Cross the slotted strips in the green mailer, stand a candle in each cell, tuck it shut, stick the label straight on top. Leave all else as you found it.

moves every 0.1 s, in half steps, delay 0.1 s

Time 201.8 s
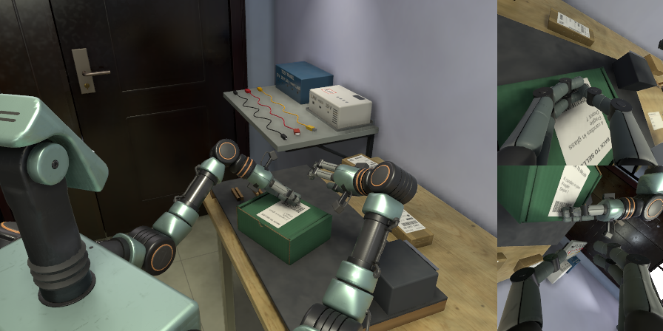C528 R541629472458541581427432496040t500471646i512528647m488528646e529652373 L526654492581558490520456413000t500506644i512497646m488497646e435655440

L523488467
L518506471t500497500m500501500
L511518484
L501520494
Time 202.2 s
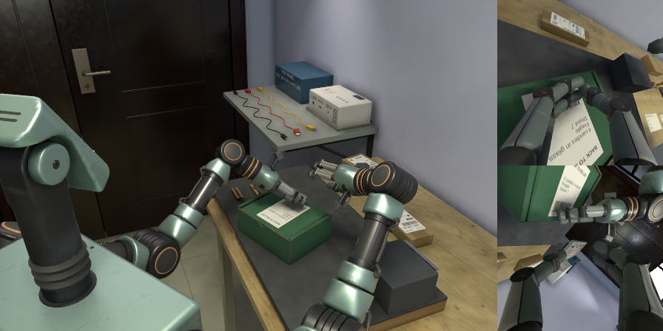C528 R541628471458541581427432496040t500471646i512528647m488528646e529652373 L530654487581558490520456413000t500506645i512497646m488497646e437656438

L499510498t500498499
L495494496i500501499
L488482491t500498499m500499500
R499498498 L469480473
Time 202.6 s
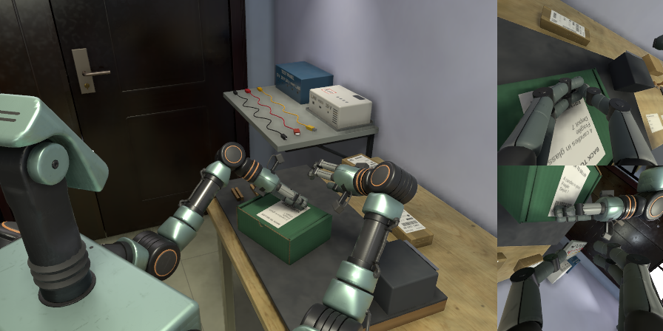C528 R541628472458541581427432496040t500471646i512528647m488528646e529652373 L529655487581558490520456413000t500506645i512497646m488497646e437657437

L450492458
L456510463t500498499
L477518480m500501500
L492518493
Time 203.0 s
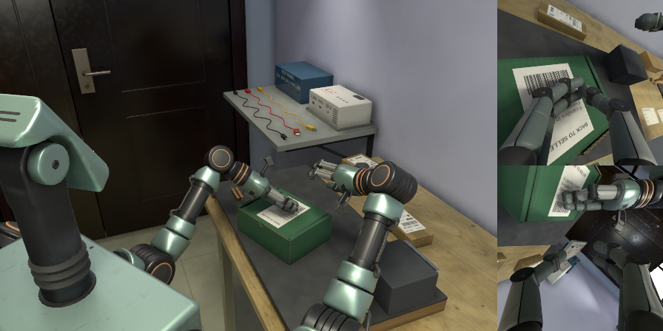C528 R541628471458541581427432496040t500471646i512528647m488528646e529652373 L522655480581557490520456413000t500505645i512497646m488496646e434664433

L499512498t500498499
L496496495
L490482490498500501500
L471480472
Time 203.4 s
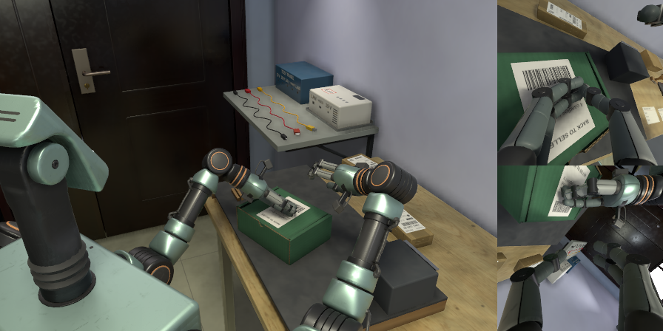C528 R541628472458541581427432496040t500471646i512528647m488528646e529652373 L521655480581558490520456413000t500506645i512497646m488497646e433665432

L453490458
L456508463
L477518480
L492518493
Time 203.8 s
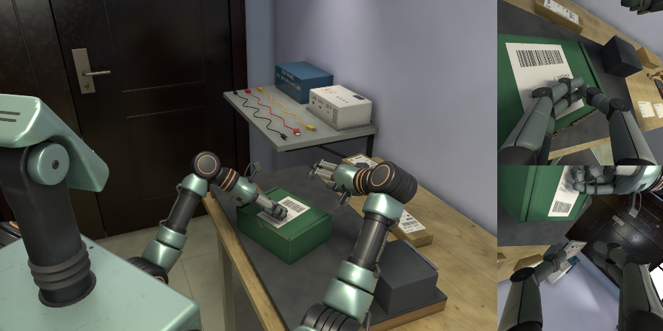C528 R541628471457541581427432496040t500471646i512528647m488528646e529652373 L514655473581557490521455413000t500506645i512497646m488497646e429671429

L499512498
L500508500
hold
L500506497
hold
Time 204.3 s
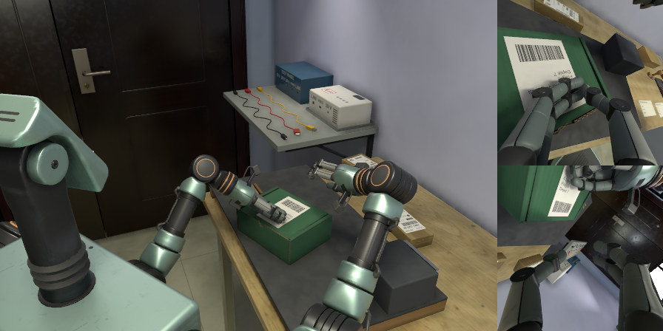C528 R541628472458541581427432496040t500471646i512528647m488528646e529652373 L514656473582557490520456413000t500506645i512497646m488499645e429671428

L499504498
L498492501
L492480509
L468480534
L447490556
L454506548
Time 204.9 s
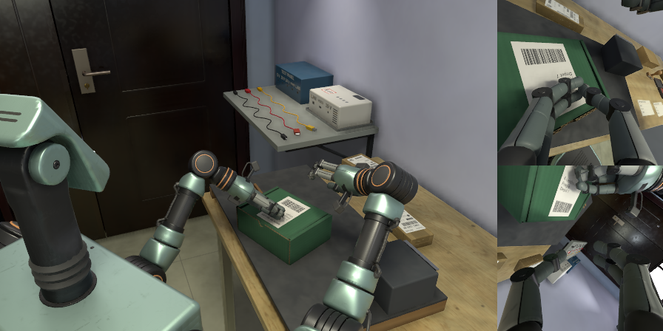C528 R542629472457541581427432496040t500471646i512528647m488528646e529652373 L512654476581558490520455413000t500506645i512497646m488497646e427670432

L474516525
L494516505
L502508499
L504494499
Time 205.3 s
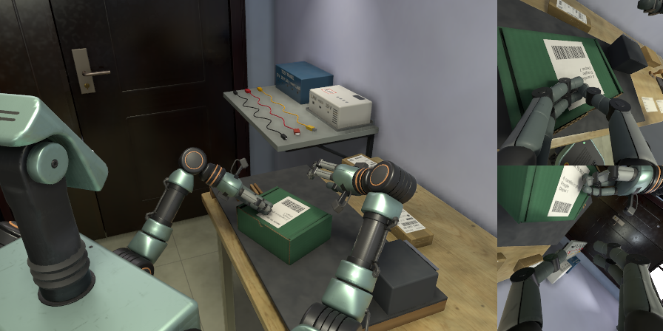C528 R541628472458541581427432496040t500471646i512528647m488528646e529652373 L505656483581557490520455413000t500506645i512497646m488498646e420669437

L509480505
L530478522
L547488537
L540506529
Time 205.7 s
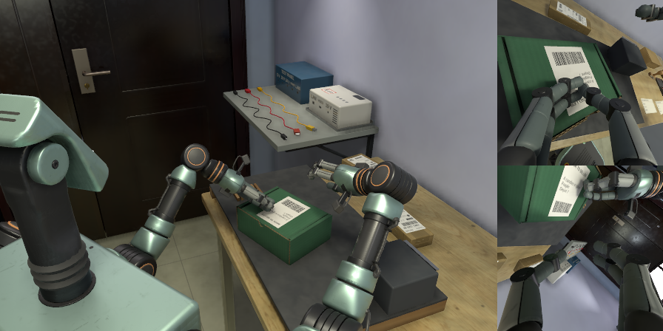C528 R541628472458541581427432496040t500471646i512528647m488528646e529652373 L508654485581557490520455413000t500506645i512497646m488497646e423666439

L521518514
L504518502
L497508500
L500494500
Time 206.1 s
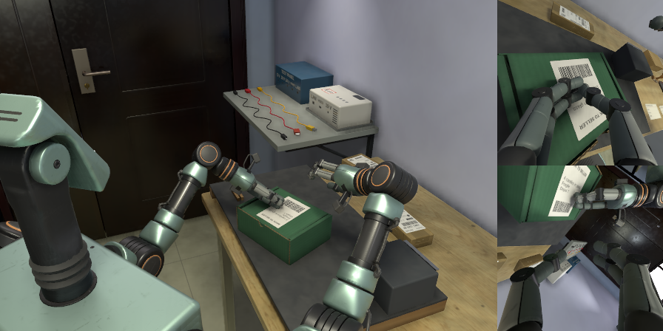C528 R541628472458541581427432496040t500471646i512528647m488528646e529652373 L514656490581557490520455413000t500506645i512497646m488498645e426663440

L508480507
L528478524
L545488539
L537506532
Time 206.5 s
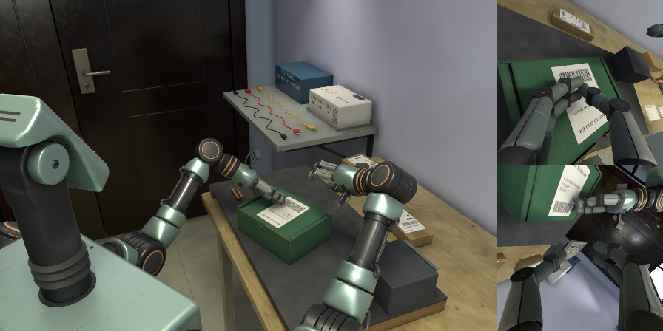C528 R541628472458541581427432496040t500471646i512528647m488528646e529652373 L517653493581557489520455413000t500506645i512497646m488497646e430656443

L519516515
L504518502
L499512498t500497499
hold
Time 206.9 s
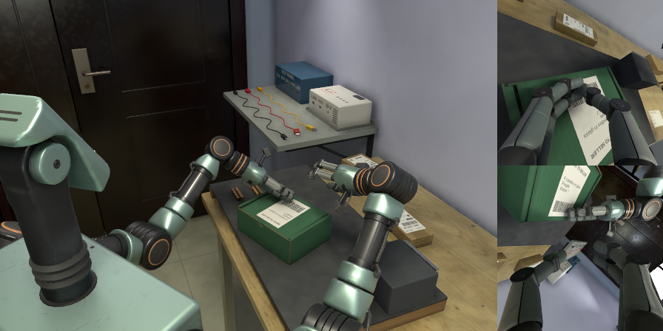C528 R541628472458541581427432496040t500471646i512528647m488528646e529652373 L521655497581557490520455413000t500506645i512497646m488498646e431654443

hold
hold
Lt500498499
hold
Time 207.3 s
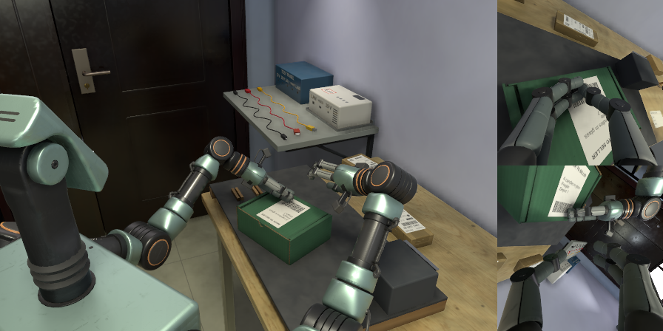C528 R541628472458541581427432496040t500471646i512528647m488528646e529652373 L521655497582557490520456413000t500506645i512497646m488499645e431654443

L499504496
L498496497
L495480496
L490464497t500498499m500499500
L482450499t500505500i500495500m500494500
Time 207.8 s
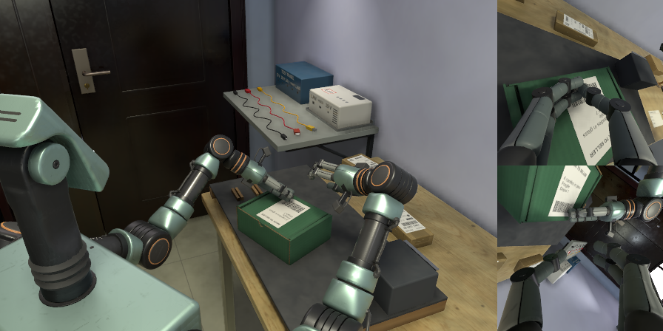C528 R541629472458541581427432496040t500471646i512528647m488528646e529652373 L521652497581558490521455413000t500506645i512497646m488497646e431653444

L472446499t500516501i500484501m500483501
L461444502t500523501i500477501m500476501
L457446503t500520501i500479501m500479501
L455446504t500512500i500487500m500487500
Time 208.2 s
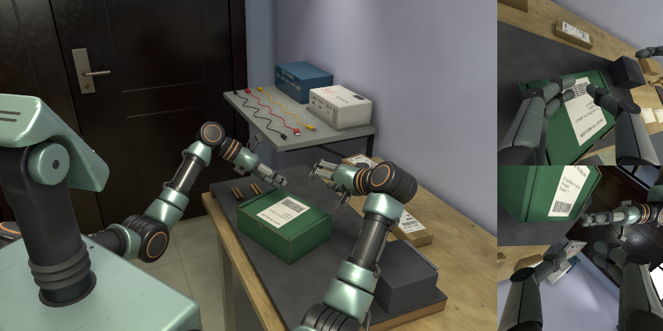C528 R541628472457541581427432496040t500471646i512528647m488528646e529652373 L515643497581557490521455413024t500522646i512481647m488481647e430651446

L460450503
L468460502
L478472502
L489486499
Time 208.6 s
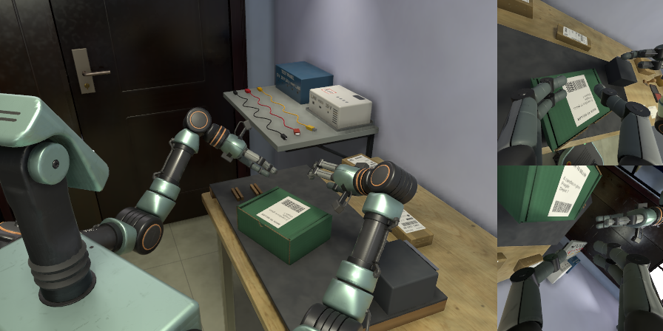C528 R541628472458541581427432496040t500471646i512528647m488528646e529652373 L508634498581557490521455413041t500530646i512472647m488472647e426648450

Lt500499500
hold
hold
hold
